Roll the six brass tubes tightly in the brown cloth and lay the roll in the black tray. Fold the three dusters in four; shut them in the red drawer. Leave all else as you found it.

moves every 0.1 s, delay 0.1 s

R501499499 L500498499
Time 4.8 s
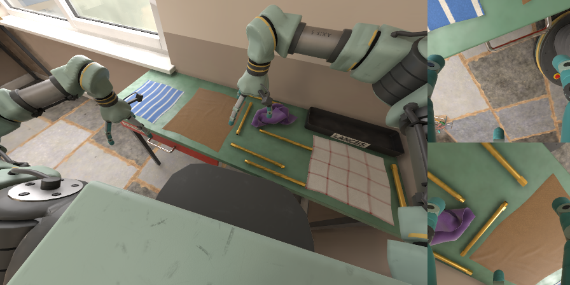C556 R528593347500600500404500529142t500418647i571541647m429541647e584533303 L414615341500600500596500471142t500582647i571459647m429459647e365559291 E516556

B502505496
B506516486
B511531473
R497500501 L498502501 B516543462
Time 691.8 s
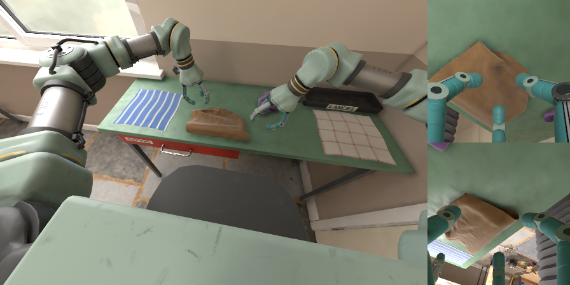C557 R543603344459591507484500401080t500438647i536521647m464521646e615549289 L483605377522598499516498599050t500533647i529484647m471484647e413548330 E510556

L543508509504500515500
L541512508503499514500
L535513506503500511500
R500498499 L528512504502500508500
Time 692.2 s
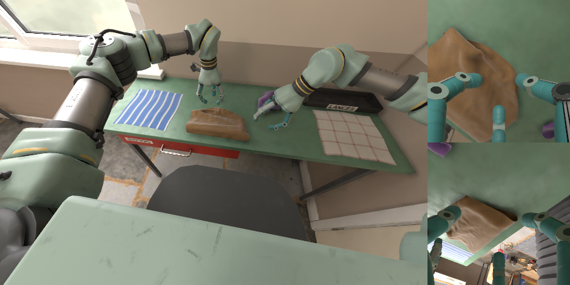C557 R545603344458590507484500401080t500438647i536521647m464521646e617550287 L496608380506600502517497599050t500533647i529484647m471484647e435545335 E510556

L517508502
R499498499 L508504500501500502500
hold
hold
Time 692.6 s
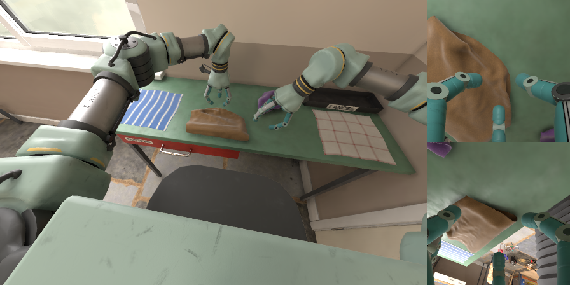C557 R545603344458590507484500401080t500438647i536521647m464521646e616550287 L502611381500600503517497599050t500533647i529484647m471484647e446546335 E510556

hold
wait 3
R498499500 L497499499
hold
hold
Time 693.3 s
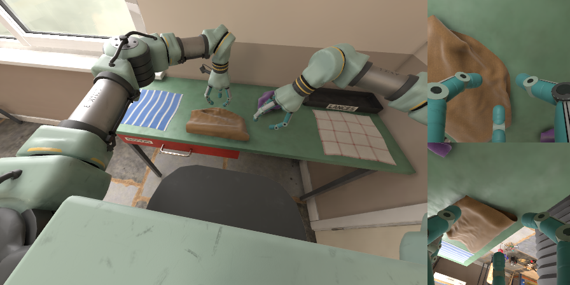C557 R545603344458590507484500401080t500438647i536521647m464521646e617550287 L502611381500600504517496598050t500533647i529484647m471484647e446546335 E510556

hold
hold
L499501499
L498503499
L498508500
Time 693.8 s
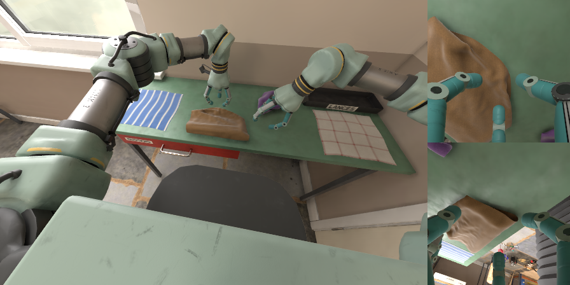C557 R544603344458590507484500401080t500438647i536521647m464521646e616550287 L501612381500600504517496598050t500533647i529484647m471484647e446546335 E510556

L497511500
L498513501
L498514501
L498514501
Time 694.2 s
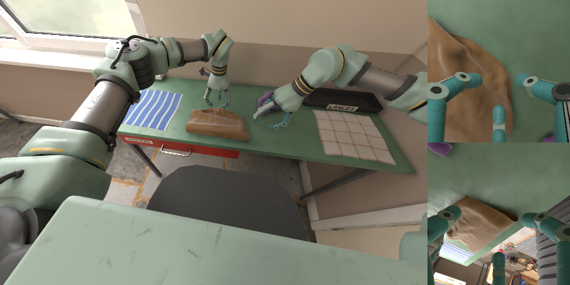C557 R544603344458590507484500401080t500438647i536521647m464521646e616550288 L501615381500600504517496598050t500533647i529484647m471484647e446548335 E510556

L497514501
L497514501
L497513501
L498512500
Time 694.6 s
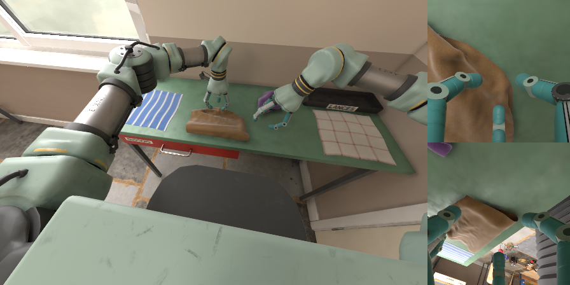C557 R544603344458590507484500401080t500438647i536521647m464521646e616550287 L500620382500600504517497598050t500533647i529484647m471484647e446551335 E510556

L498509500
L499506500
hold
L499500499
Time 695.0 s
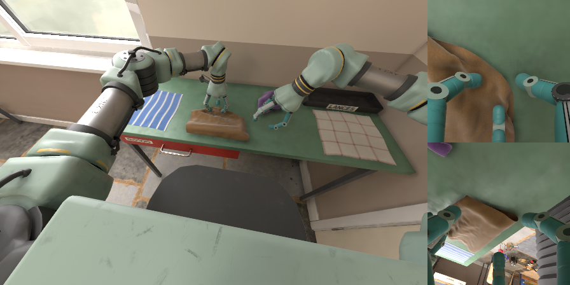C557 R544603344458590507484500401080t500438647i536521647m464521646e616550287 L500623382500600504517496598050t500533647i529484647m471484647e446553335 E510556

hold
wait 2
L499499498t500496500i496502500m504502500
Lt500495500
L499499497t500495500i496502500m504502500
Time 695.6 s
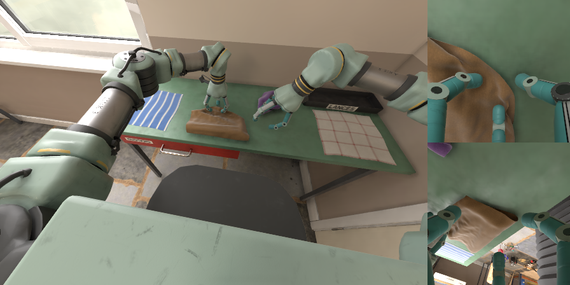C557 R544603344458590507484500401080t500438647i536521647m464521646e616550288 L500624382500600503517497598047t500532647i527485647m473484647e446554335 E510556

Lt500495500i496502500m504502500
L498499497t500495500i496502500m504502500
L498499497t500495500i496502500m504502500
L498499497t500495500i496502500m504502500
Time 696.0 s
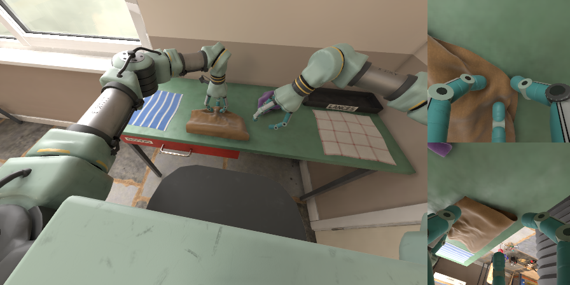C557 R544603344458590507484500401080t500438647i536521647m464521646e616550288 L500624382500600504517496598036t500525647i523487647m477487646e446554335 E510556

L499499497t500495500i496502500m504502500
L499499497t500495500i496502500m504502500
L499499497t500495500i496502500m504502500
L499499497t500495500i496502500m504502500
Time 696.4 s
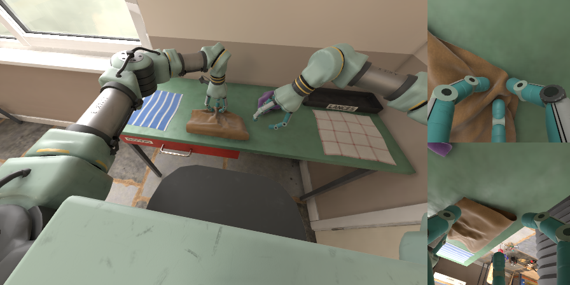C557 R544603344458590507484500401080t500438647i536521647m464521646e616550288 L500624381500600504517496598025t500519647i518489647m482489646e445553335 E510556

L499499497t500495500i496502500m504502500
L499499497t500495500i496502500m504502500
L499499497t500495500i496502500m504502500
L499499497t500495500i496502500m504502500
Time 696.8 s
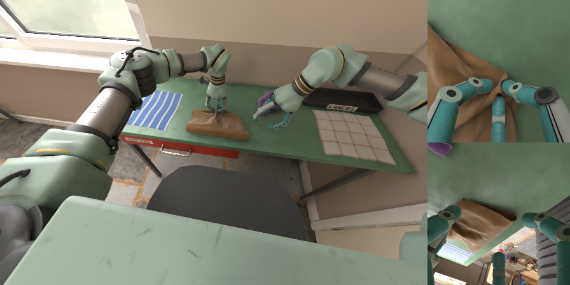C557 R544603344458590507484500401080t500438647i536521647m464521646e616550288 L500624381500600504517496598015t500513647i514492647m486492646e445553335 E510556

L499499497t500495500i496502500m504503500
L498499497t500495500i496502500m504503500
L498499497t500495500i496503500m504503500
L498499497t500494500i495503500m504503500
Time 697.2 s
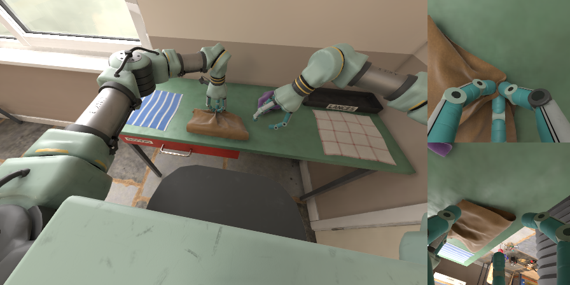C557 R544603344458590507484500401080t500438647i536521647m464521646e616550288 L500624380500600504517496598006t500508647i511494647m489494647e444553335 E510556

L499499497t500493499i495503499m505503499
Lt500498499i494504499m506504499
Li498501499m505503499
Lt500484491i483510489m516510489
Lt500472483i470517476m529516476
